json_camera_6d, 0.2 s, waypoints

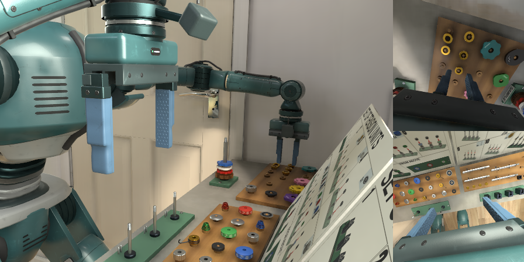R -67 19 380, -2 98 19, -41 16 -90, 110. L 272 88 1005, -4 98 19, 91 11 -39, 34. Base. Camera 326, 2 -98 -19
{"right": {"position": [-0.067, 0.019, 0.380], "rotation": [0.913, 0.092, -0.397, -0.407, 0.164, -0.898], "gripper": 0.110}, "left": {"position": [0.272, 0.088, 1.005], "rotation": [0.404, -0.156, 0.901, 0.914, 0.107, -0.391], "gripper": 0.034}, "base": [0.000, 0.000, 0.000]}

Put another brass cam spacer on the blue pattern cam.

{"right": {"position": [-0.067, 0.019, 0.380], "rotation": [0.913, 0.092, -0.397, -0.407, 0.164, -0.898], "gripper": 0.110}, "left": {"position": [0.271, 0.092, 1.006], "rotation": [0.404, -0.161, 0.900, 0.914, 0.103, -0.392], "gripper": 0.034}, "base": [0.000, 0.000, 0.000]}
